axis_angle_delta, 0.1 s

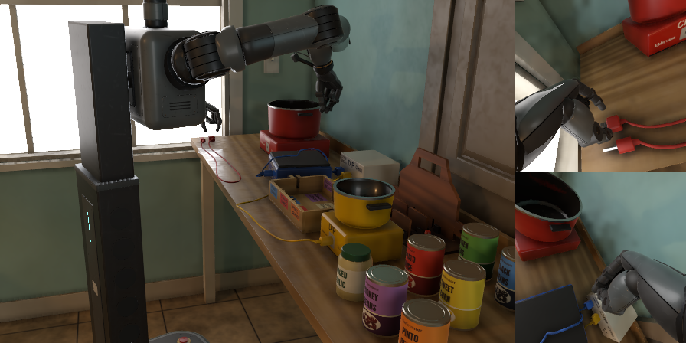R 626 -13 242, -18 -5 -98, 95 24 -18, 0, tips 14 44 116, 23 47 123, 6 49 123, -14 43 56. L 539 632 54, -6 -19 -98, -99 12 3, 21, tips 17 -20 124, 26 -72 125, 6 -44 75, -13 -41 67. Base. Camera -494 -1335 574, 52 80 -31, 84 -54 1

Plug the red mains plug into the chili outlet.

right position: 0.0 0.0 0.0; thumb: 0.1 -0.1 -0.1; index: 0.0 0.0 0.0; middle: 0.0 -0.3 -0.1; ring: 0.0 0.1 -0.2
left position: -0.1 -0.2 -2.1; rotation: 0.10 0.12 0.99 0.4; gripper: 2.1; thumb: 0.0 0.0 0.0; index: 0.0 0.0 0.0; middle: 0.0 -0.1 0.0; ring: 0.0 0.0 0.0
base: 0.0 0.0 0.0
